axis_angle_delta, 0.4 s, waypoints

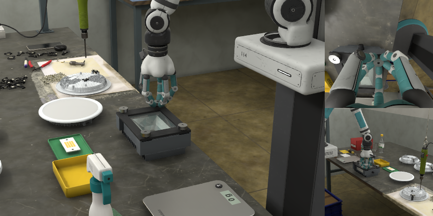R 390 -170 91, 0 0 -100, -59 81 0, 21, tips 0 -19 146, 17 -5 145, 10 15 145, -11 15 146, -18 -6 146. Camera 1080 1187 716, -42 -82 -39, -89 46 0

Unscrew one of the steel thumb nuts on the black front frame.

position: 0.0 0.0 0.1; rotation: -0.01 0.00 -1.00 17.5; gripper: 2.4; thumb: 0.0 -0.1 0.0; index: 0.1 0.0 0.0; middle: 0.2 0.2 0.0; ring: 0.0 0.1 0.0; little: -0.1 0.0 0.0
